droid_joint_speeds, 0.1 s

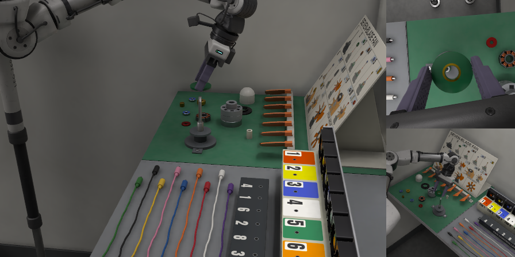R joints -47 108 99 83 -127 -103 -43, 720 41 987, -44 -6 -90, -15 99 1, 54. Torso joints 628. Base. Camera 909 -1207 1437, -15 90 -42, 99 16 -1

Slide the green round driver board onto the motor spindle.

[0.04, -0.09, 0.04, 0.03, 0.02, 0.08, -0.10, 0.59, 0.002, 0.000, 0.000, 0.00]
